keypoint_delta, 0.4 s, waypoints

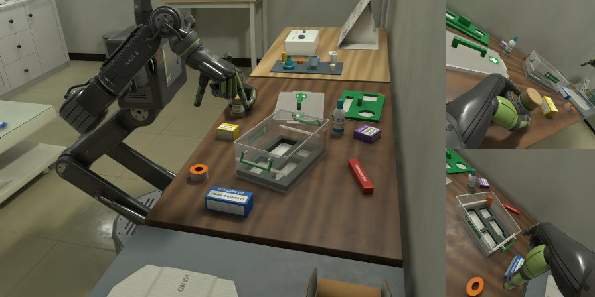R -29 389 915, 0 100 1, 98 0 -22, 72, tips 15 -12 123, 16 105 124, 6 44 74, -10 40 67, -21 39 60. L 18 575 1323, -35 25 -90, -93 1 37, 23, tips 16 -20 124, 15 -73 125, 6 -44 73, -10 -40 64, -21 -39 58. Base. Camera 1396, -3 49 87, 100 6 0

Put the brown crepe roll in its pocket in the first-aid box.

R500500500496500501504500498t500500500i500500500m500500500r500500500l499500500 L504475499512505497484505508t500492498i501509498m500500496r500500496l501499497
